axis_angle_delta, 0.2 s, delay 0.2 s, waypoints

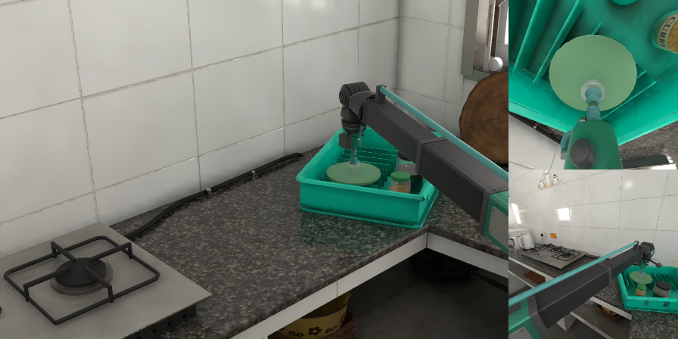R 447 -866 984, 0 0 -100, -57 82 0, 0. Camera 550 1022 1793, 8 -91 -40, -100 -7 -3

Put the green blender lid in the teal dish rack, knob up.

position: 0.0 0.0 0.0; rotation: -0.70 -0.02 0.72 0.2; gripper: 4.0
